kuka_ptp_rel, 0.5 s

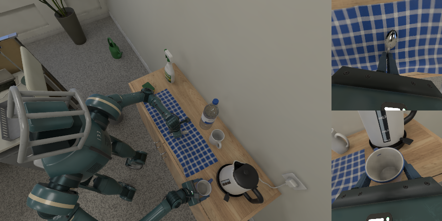R joints 59 20 -73 76 -147 35 33, 651 11 859, 70 48 -53, 56 -83 0, 78. L joints 33 48 -35 113 48 -104 65, 443 293 847, 18 11 -98, 44 -90 -2, 5. Torso joints 365. Camera 494 -89 1855, -16 46 -88, 96 27 -3

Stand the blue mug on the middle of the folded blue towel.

R: GRIP(65.7)
L: PTP_REL {A1 0.12, A2 -4.03, A3 -3.15, A4 -4.77, A5 -4.16, A6 2.84, A7 -0.44}
L: GRIP(0.5)
